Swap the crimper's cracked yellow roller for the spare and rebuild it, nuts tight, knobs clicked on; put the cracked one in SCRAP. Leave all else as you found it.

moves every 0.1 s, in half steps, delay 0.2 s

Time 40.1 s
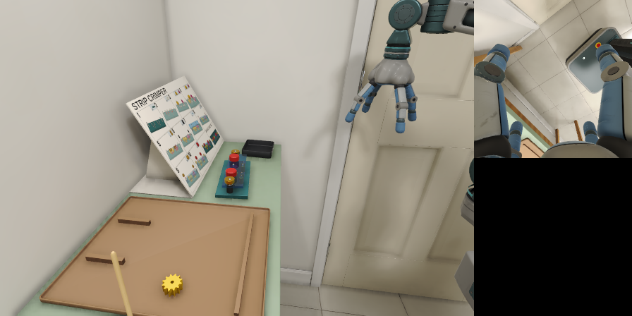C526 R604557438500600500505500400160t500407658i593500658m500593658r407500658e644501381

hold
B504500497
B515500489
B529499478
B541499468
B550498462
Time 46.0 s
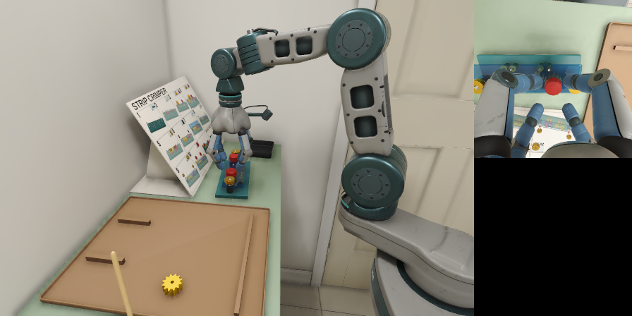C526 R495583420500600500424500435049t500466657i535500657m500535657r465500657e555504383

R500518500
R500524500
R500526500
R500522500500502500500
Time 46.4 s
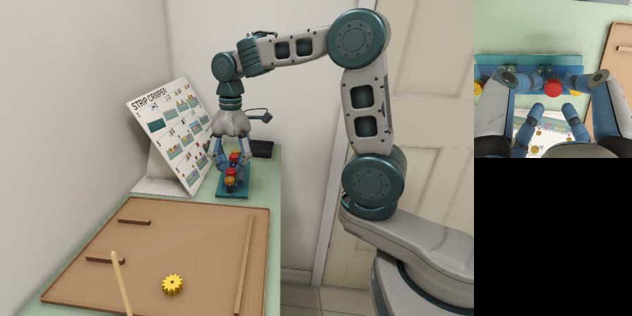C526 R495586420500600500425500434048t500466657i534500657m500534657r466500657e555504383

R500514500
R500508500t500512500i489500500m500489500r511500500
hold
Rt500511500i489500500m500489500r511500500
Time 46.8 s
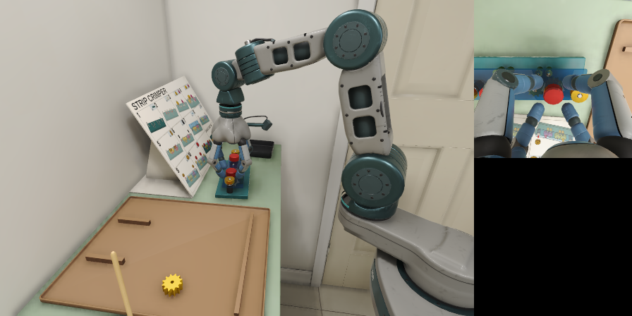C526 R495590420500600500424500435048t500466657i534500657m500534657r466500657e554504383

Rt500505498i492500497m500492497r508500497
Rt500511494i482500491m500482491r517500491
Rt500518490i473500484m500472484r527500484
Rt500518490i472500484m500471483r527500484
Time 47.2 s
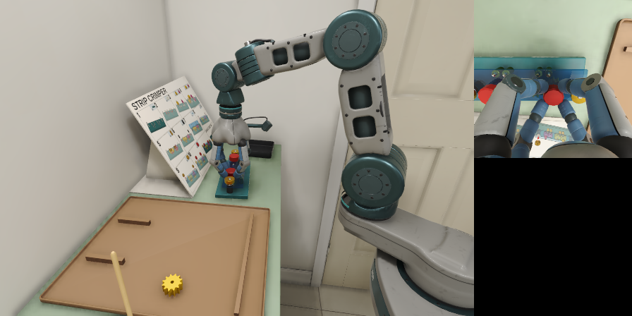C526 R495591420500600500424500435028t500477657i524500657m500524658r477500657e554504383

Rt500517491
Rr526500485
hold
hold
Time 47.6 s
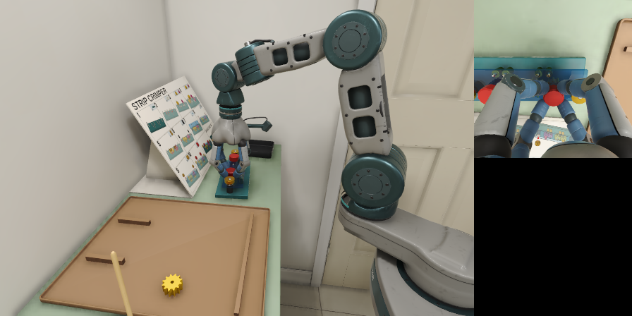C526 R495591420500600500424500435026t500479656i523500657m500523657r478500656e554504383

hold
R498496499
hold
R498496499500498500500
hold
R499496497
hold
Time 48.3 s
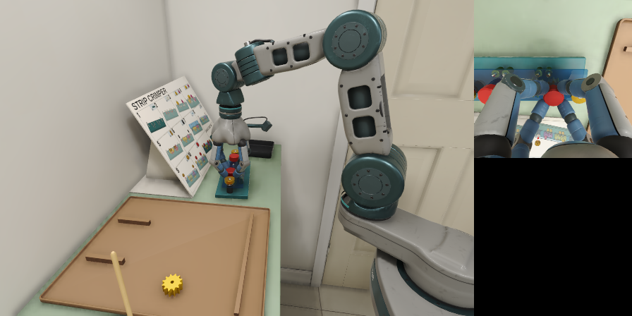C526 R495591420500600500424500435026t500479656i523500657m500523657r478500656e554504383

R499494497
R499492497
R498490499
R500490500
R500494500
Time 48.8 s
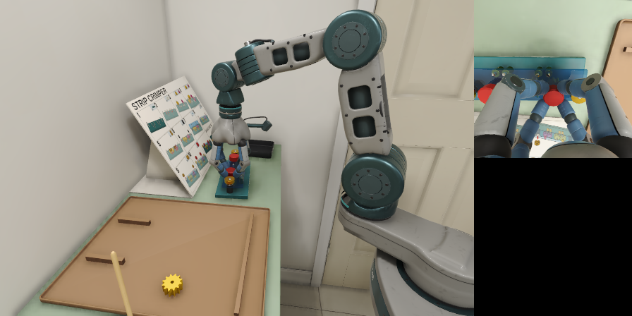C526 R495590420500600500425500434026t500479656i523500657m500523657r478500656e554504383

R501494498
R502496501
hold
hold
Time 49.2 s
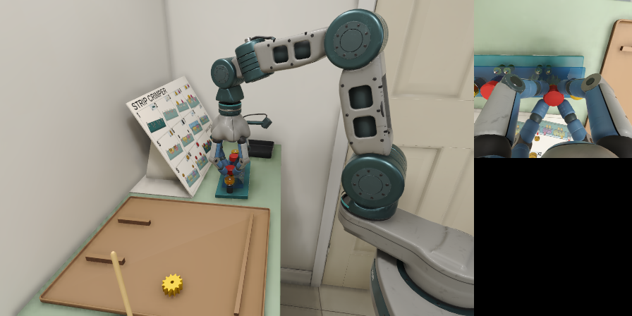C526 R495589420500600500425500434026t500479656i523500657m500523657r478500656e554504383

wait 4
R500502500t500515492i473501484m500471482
hold
hold
hold
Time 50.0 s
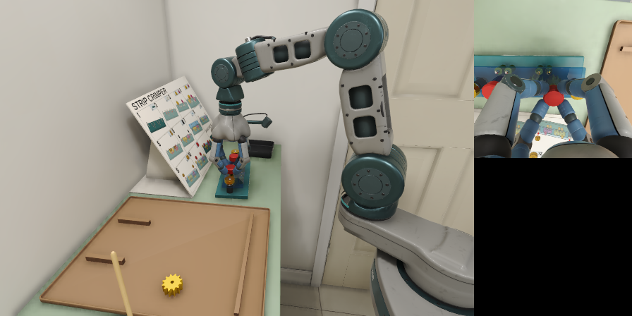C526 R495588420500600500425500434026t500479656i523500657m500523657r478500656e554504383

R501494498
R501486498
R499474497
R499466494
R497468482
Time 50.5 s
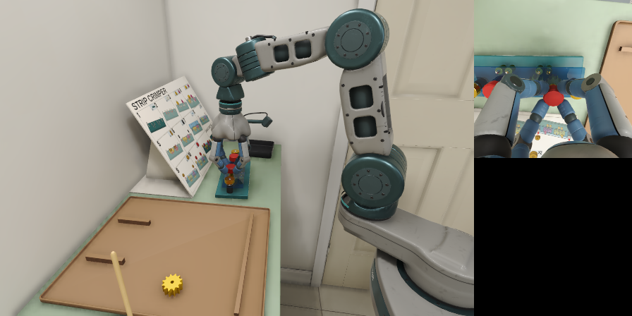C526 R495587420500600500425500434026t500478656i522500656m500523657r478500656e555504383

R495476462
R490486435
R487494414
R485498402
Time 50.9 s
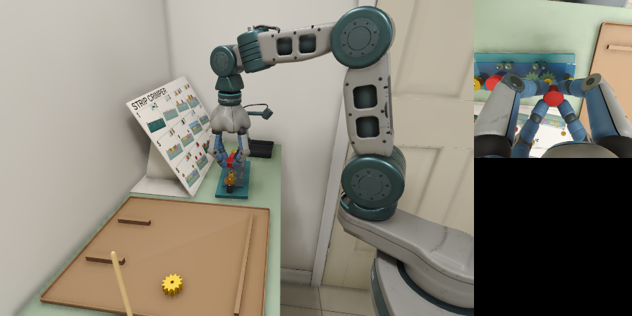C526 R494581414499600500425500434026t500478656i522500656m500523657r478500656e557502378

R484500396
R485504395
R485510395
R486520397
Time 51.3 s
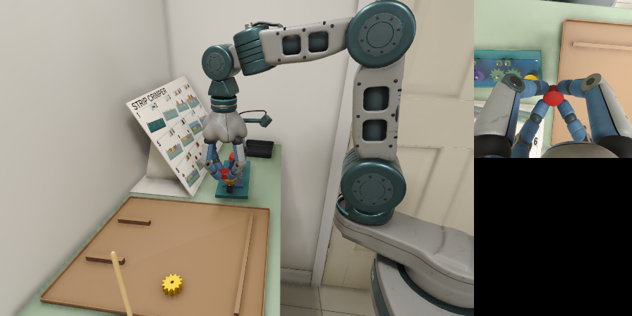C526 R491580393499600501424500434026t500478656i522500656m500523657r478500656e559501369

R485530399
R486538404
R487544410
R489550425
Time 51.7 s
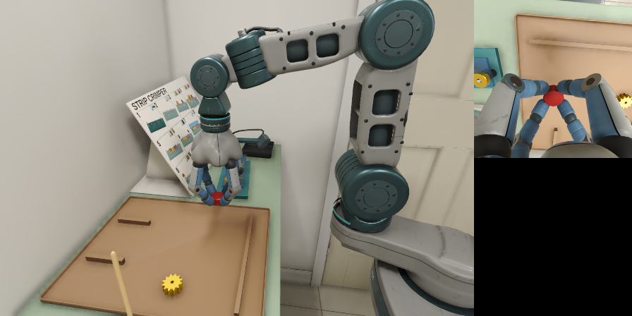C526 R488586372500600501424500434026t500478656i522500656m500523657r478500656e557501362

R493550446
R497546470
R498538487
R499526497500502500500
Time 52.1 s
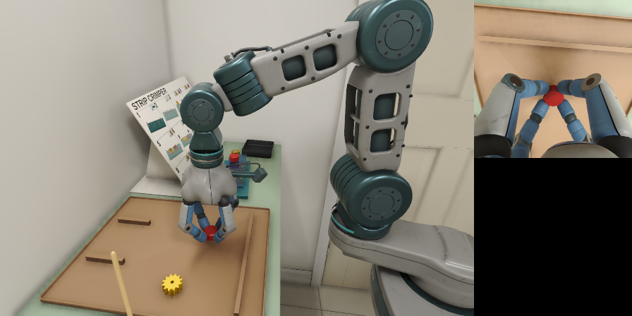C526 R486595358500600501424500434026t500478656i522500656m500523657r478500656e552501358

R500516500t500511495i479501489m500477488r520501490
Rt500504499i493500497m500492497r507500497
R500502500t500499500i501500500m500501500r499500500
Rt500497500i503500500m500503500r497500500
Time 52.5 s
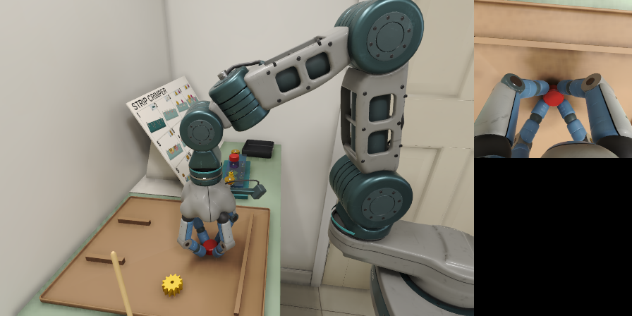C526 R486601357500600501424500435026t500478656i523500656m500523657r478500656e549502357

Rt500495500i505500500m500505500r495500500
Rt500490500i509500500m500509500r490500500
hold
Rm500505500
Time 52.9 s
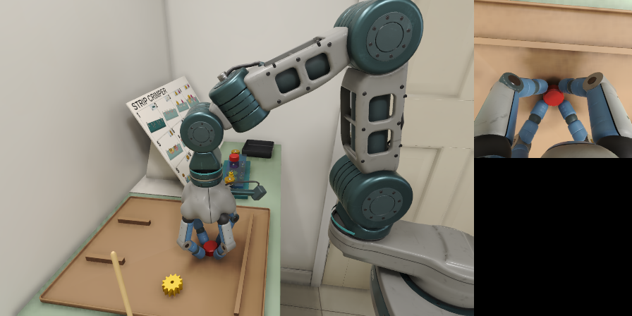C526 R486601356500600501424500435033t500475656i526500657m500526657r475500657e549502357

R500498500t500498501r498500501
R500494500
R500486500
R500472500
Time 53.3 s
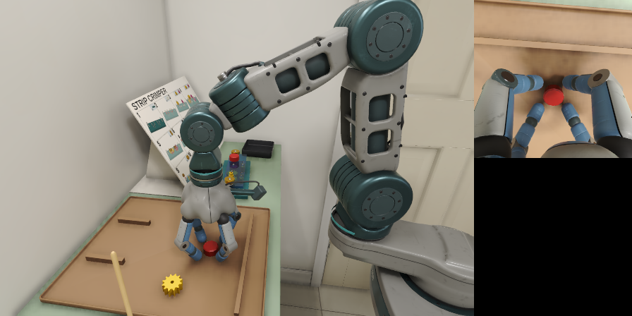C526 R486601356500600501424500435048t500466657i533500657m500534657r466500657e549502357

R501458503
R502446513
R505442526
R506444551
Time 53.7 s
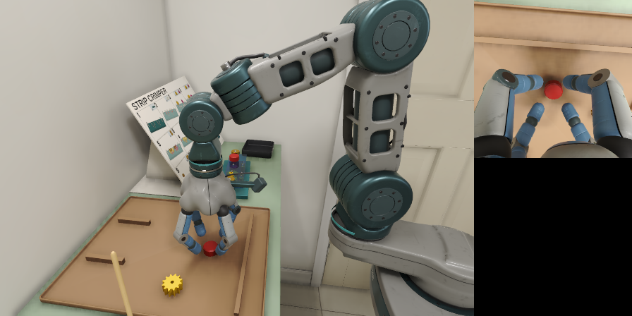C526 R486595357500600501424500435049t500466658i534500657m500534657r466500658e552501357

R507452572
R510466591
R513480602
R514492607
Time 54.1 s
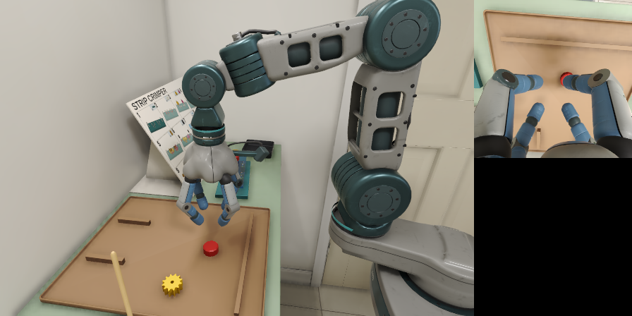C526 R487584367500600500424500435049t500466658i534500657m500534657r466500658e557501361

R514498607500500500500
R514500607
R514500607
R512500606
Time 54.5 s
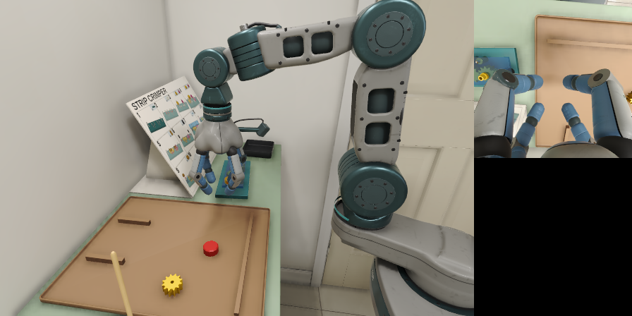C526 R490581389500600500424500435049t500466658i534500657m500534657r466500658e558501368

R512500606
R514500607
R514500607
R513500604
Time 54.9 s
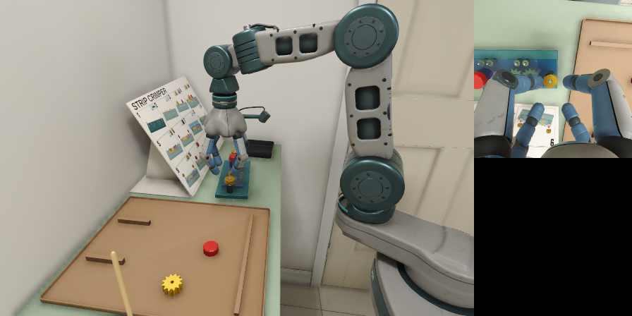C526 R493581411500600500424500435049t500466658i534500657m500534657r466500658e555503378

R513500602
R511502589
R510508572
R505510545
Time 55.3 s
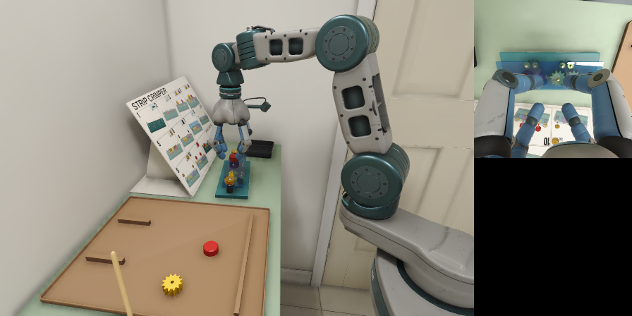C526 R496581436500600500424500435049t500466658i534500657m500534657r466500658e551507392

R501510524
R500506507
hold
R500500500
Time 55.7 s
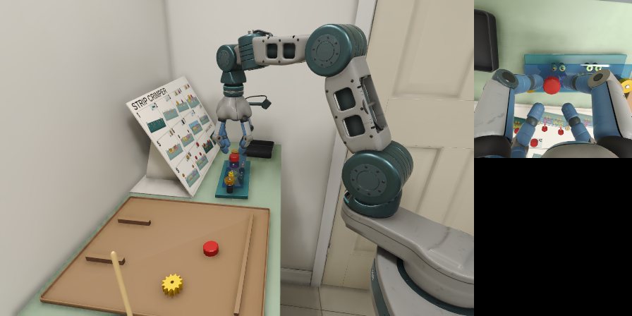C526 R497583445500600500424500435049t500466658i534500657m500534657r466500658e550509397

hold
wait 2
R500504500
R501508498
R501516498
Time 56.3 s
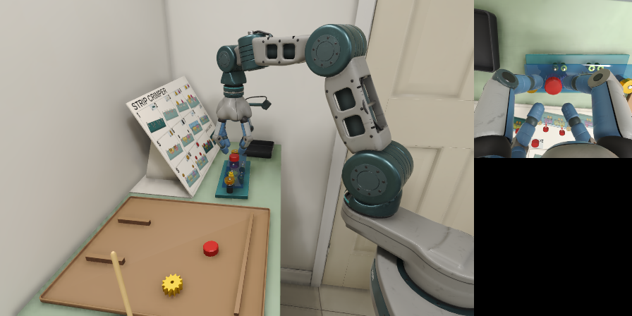C526 R497583445500600500424500435049t500466658i534500657m500534657r466500658e550509396

R501522498
R500526500
R500524500
R500518500
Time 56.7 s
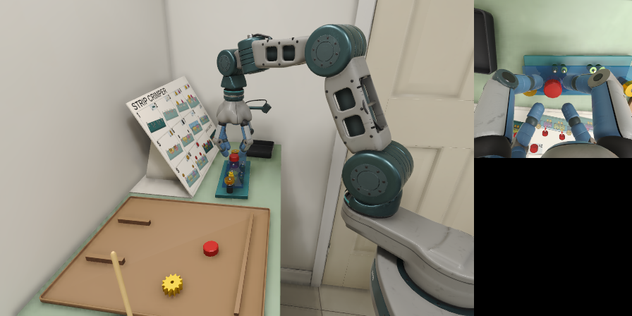C526 R497587445500600500424500435049t500466658i534500657m500534657r466500658e549510397

R500512500500502500500t500506500i495500500m500495500r507500500
Rt500512500i489500500m500488500r513500500
R500502500500498500500t500512500
Rt500506500i491500501m500495500r506500500
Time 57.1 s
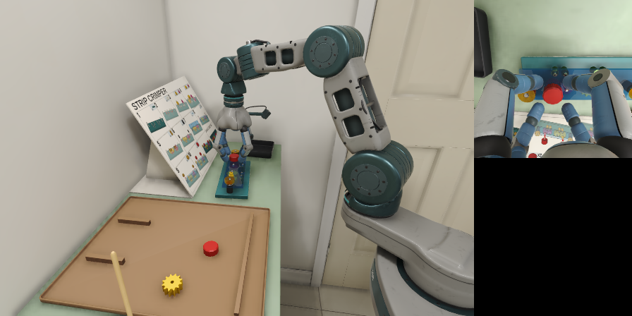C526 R497590445500600500424500435047t500467658i533500657m500533657r467500658e549510397

Rt500500499i496500500m500498500r501500499
Rt500505497i495500497m500493497r508500496
Rt500513494i485500491m500482491r519500490
Rt500516493i480500489m500478489r524500488
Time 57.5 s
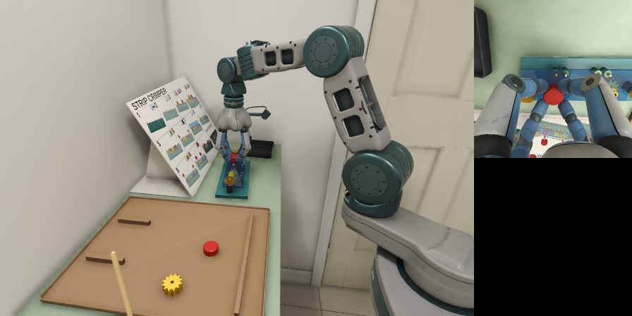C526 R497591445500600500424500435030t500476658i524500658m500525658r476500658e549510397

Rt500514494r522500489
hold
R500498500t500514494i480500490m500478489r522500489
R500496500
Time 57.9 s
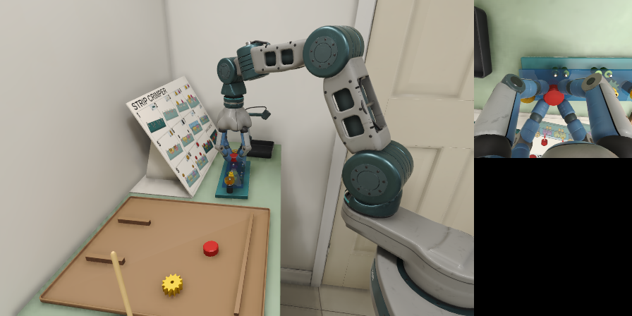C526 R497591445500600500424500435026t500478657i523500657m500523657r478500657e549510397

R500494500t500514493i479500489m500477488r523500488
R500492500t500516492i477500488m500475487r525500487
R499488497t500518491i474500486m500473485r527500485
R499486497t500519490i472500484m500471483r529500483
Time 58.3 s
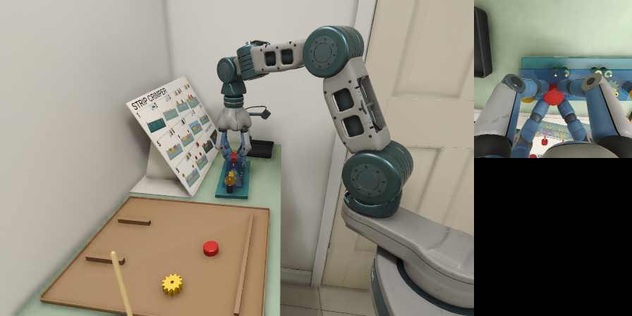C526 R497590445500600500424500435026t500478657i523500657m500523657r478500657e549510397

hold
R502498501
R502498501
hold
